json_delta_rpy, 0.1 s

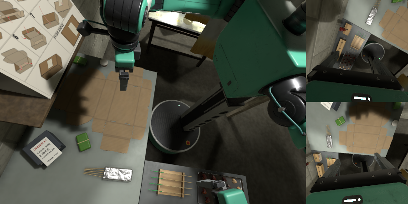R 603 55 472, 0 0 -100, 0 -100 0, 110. L 414 474 470, 0 0 -100, 0 -100 0, 110. Base. Camera 635 343 876, -26 -38 -88, -96 15 23

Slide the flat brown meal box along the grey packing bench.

{"right": {"position": {"x": -2.6, "y": -10.7, "z": -23.8}, "rotation": {"roll": 0.1, "pitch": 0.1, "yaw": -1.0}}, "left": {"position": {"x": -6.6, "y": -1.2, "z": -30.1}, "rotation": {"roll": -0.5, "pitch": 1.5, "yaw": -1.0}}}
